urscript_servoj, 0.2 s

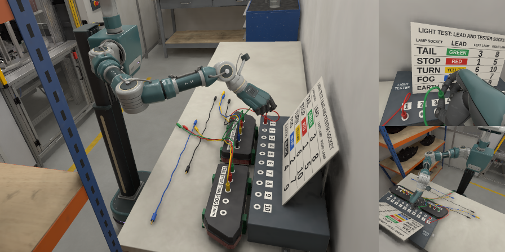R joints 83 47 -77 77 60 -58 71, 736 -231 202, 21 37 -91, 89 -46 2, 2, tips 17 35 106, 20 58 108, 7 45 62, -10 44 55, -23 42 51. Torso joints 712. Base. Camera 776 -1198 788, -28 79 -55, 96 27 -10
servoj([1.4522, 0.8252, -1.3449, 1.3518, 1.0545, -1.0064, 1.2331])
rq_move(250)
set_thumb([0.017, 0.035, 0.106])
set_index([0.020, 0.058, 0.108])
set_middle([0.007, 0.045, 0.062])
set_ring([-0.010, 0.044, 0.055])
set_little([-0.023, 0.042, 0.051])
set_torso([0.712])
set_base([0.000, 0.000, 0.0000])

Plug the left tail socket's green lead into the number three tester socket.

servoj([1.3358, 0.8359, -1.3476, 1.3146, 1.0282, -0.7993, 1.3147])
rq_move(255)
set_thumb([0.019, 0.053, 0.096])
set_index([0.022, 0.040, 0.097])
set_ring([-0.011, 0.043, 0.056])
set_little([-0.022, 0.042, 0.051])
set_torso([0.715])
